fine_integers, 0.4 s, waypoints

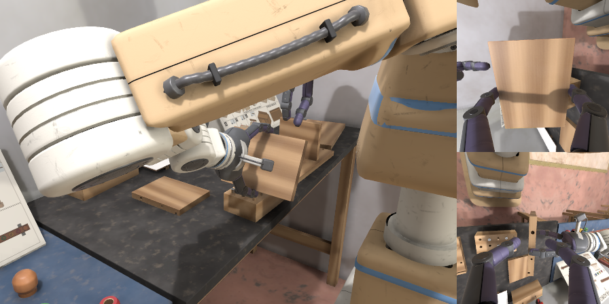R 260 18 251, 0 42 -91, 0 91 42, 42, tips 0 -30 146, 0 29 147. L 301 68 163, -1 -91 -42, 0 42 -91, 112, tips 0 66 146, 0 -63 147. Base. Camera -10 644 430, 52 -77 -36, -83 -56 0
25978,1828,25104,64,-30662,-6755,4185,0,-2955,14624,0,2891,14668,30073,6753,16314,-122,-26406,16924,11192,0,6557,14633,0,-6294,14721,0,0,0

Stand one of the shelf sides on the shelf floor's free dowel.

26016,6552,14777,-41,-30721,-6832,4198,0,-2980,14621,0,2899,14661,30104,6799,16381,-122,-26404,16929,9716,0,4852,14908,0,-3746,14917,2,-3,-2
